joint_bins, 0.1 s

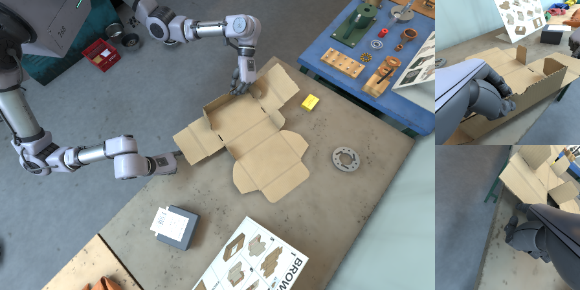R joints -11 34 120 46 -78 -26, 381 -340 23, -11 -10 -99, 73 67 -15, 0, tips 32 83 87, 30 143 98, 5 40 64, -11 38 59, -27 36 54. L joints 48 -15 58 33 -95 -29, 597 -10 126, -40 -25 -88, -57 82 2, 0, tips 15 -40 124, 21 -53 125, 5 -50 125, -12 -43 56, -28 -40 50. Torso joints 457. Base. Camera 654 -495 802, -11 34 -93, 98 18 -5

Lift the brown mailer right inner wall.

129 127 128 128 127 128 0 128 128 128 129 129 127 128 128 128 128 128 128 128 128 128 128 129 121 129 134 123 0 128 128 128 128 128 128 128 128 128 128 128 128 128 128 128 128 128 128 128
